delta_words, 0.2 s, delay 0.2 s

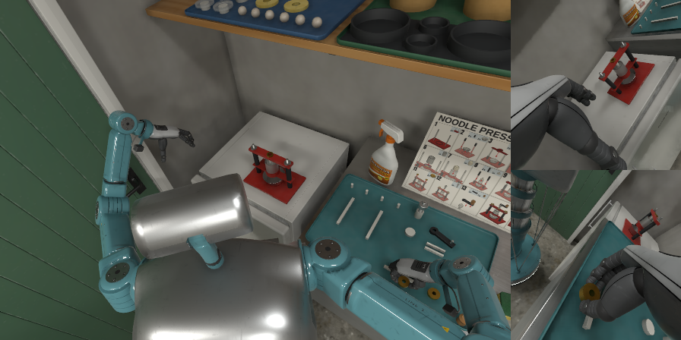R 308 942 304, 1 100 0, -76 1 65, 24, tips 15 26 124, 24 65 125, 7 65 125. L -396 715 732, 0 100 0, -84 0 -54, 96, tips 15 12 123, 21 -106 124, 4 -106 125. Base. Camera 986, -12 76 64, 99 15 0

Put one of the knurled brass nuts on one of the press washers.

R left 38 up 47 away 47 close 15t501516495i499492498m500492497 L right 0 B500500500
